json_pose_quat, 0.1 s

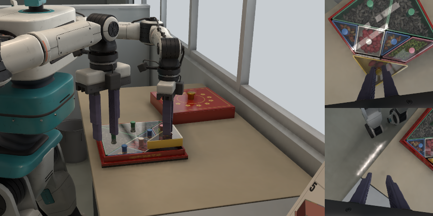R 340 -240 183, 0 0 -100, 59 81 0, 40. L 458 32 85, 0 0 -100, 4 100 0, 17. Base. Camera 619 -1141 593, -14 93 -35, 99 16 2
{"right": {"position": [0.340, -0.240, 0.183], "rotation": [0.000, 0.309, 0.951, 0.000], "gripper": 0.040}, "left": {"position": [0.458, 0.032, 0.085], "rotation": [0.000, -0.021, -1.000, 0.000], "gripper": 0.017}, "base": [0.000, 0.000, 0.000]}

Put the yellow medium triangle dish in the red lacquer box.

{"left": {"position": [0.458, 0.032, 0.083], "gripper": 0.000}}
